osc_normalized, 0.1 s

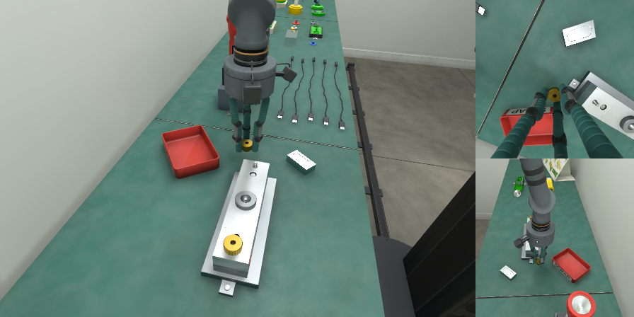R 563 59 61, -1 0 -100, -97 24 1, 28. Camera 472 563 462, 16 -73 -66, -97 -24 2

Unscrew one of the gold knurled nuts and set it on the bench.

[0.011, -0.023, -0.058, 0.003, -0.005, -0.238, 0.69]
